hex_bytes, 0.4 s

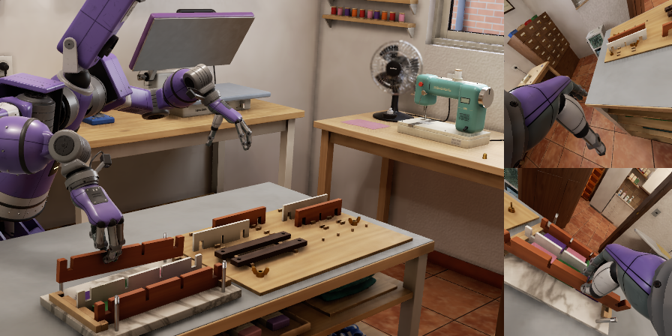R -260 561 1330, 1 100 0, 69 -1 -72, 6, tips 15 36 124, 24 57 125, 6 57 125, -10 42 56. L -51 533 2161, 0 100 0, -98 0 21, 96, tips 15 12 123, 21 -106 124, 4 -106 125, -13 -107 122. Base. Camera 654, 1 27 96, 100 -4 0

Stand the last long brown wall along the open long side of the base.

8038048A87E88067E3FFF800800800800800800800800800800800800800800800800800800000800800800800800800800800800800800800800800800
